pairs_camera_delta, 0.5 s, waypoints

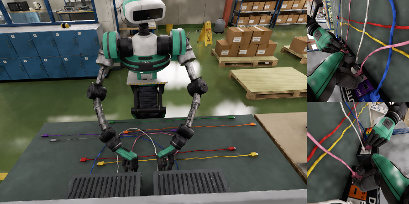R -108 348 809, 6 100 -6, 100 -6 -8, 2, tips 16 35 124, 16 59 125, 7 45 63, -10 43 56, -22 42 50. L 57 341 803, 1 99 -17, 97 -5 -24, 1, tips 22 -37 123, 16 -60 125, 7 -45 63, -10 -43 56, -22 -42 51. Base. Camera 795, -3 -81 -59

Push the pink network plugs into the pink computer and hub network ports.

R: position x=-4 y=+4 z=-10 rotation rx=-0.6 ry=-5.2 rz=+0.1 grip=-2 thumb thumb_x=+3 thumb_y=+31 thumb_z=-15 index index_x=+6 index_y=-32 index_z=-17 middle middle_x=+0 middle_y=+0 middle_z=+0 ring ring_x=+0 ring_y=-1 ring_z=+1 little little_x=+0 little_y=+0 little_z=+0 | L: position x=+0 y=+1 z=-1 grip=-1 thumb thumb_x=-2 thumb_y=-27 thumb_z=-12 index index_x=+5 index_y=+29 index_z=-14 middle middle_x=+0 middle_y=+0 middle_z=+0 ring ring_x=+0 ring_y=+0 ring_z=+0 little little_x=+0 little_y=+0 little_z=+0 | base forward=+0 left=+0 turn_left=+0.0
